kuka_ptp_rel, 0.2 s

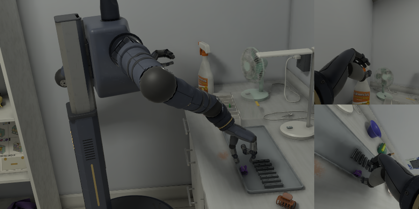R joints 44 95 -81 129 21 -56 79, 372 -455 60, -6 -20 -98, 96 -29 0, 18, tips 15 24 124, 15 70 126, 6 43 74, -10 40 66, -21 40 59. L joints -50 20 8 137 24 27 27, 354 242 231, 89 -43 -13, -32 -40 -86, 15, tips 15 -32 124, 21 -62 125, 4 -62 125, -13 -62 121, -28 -64 109. Torso joints 661. Base. Camera -164 -1438 753, 23 89 -39, 96 -28 -8

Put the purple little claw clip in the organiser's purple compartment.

R: PTP_REL {A1 -0.94, A2 0.45, A3 -0.69, A4 -0.76, A5 -1.95, A6 4.39, A7 -2.17}
R: GRIP(17.3)
L: GRIP(14.7)
